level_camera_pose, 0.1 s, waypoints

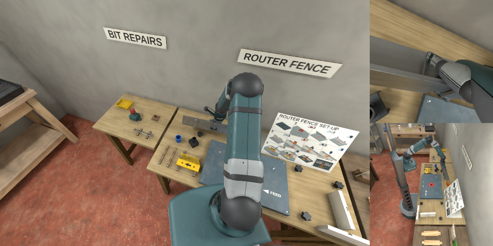R 176 802 569, -40 83 -39, 54 56 63, 0, tips 65 95 79, 22 52 88, 5 49 83. Base. Camera 925, 0 78 62, 100 0 0
R544700392460583461554556563000t500500500i500500500m500500500 B500500500

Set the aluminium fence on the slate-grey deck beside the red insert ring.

R559700372460583462554555563000t499500500i500499494m500498494 B500500501
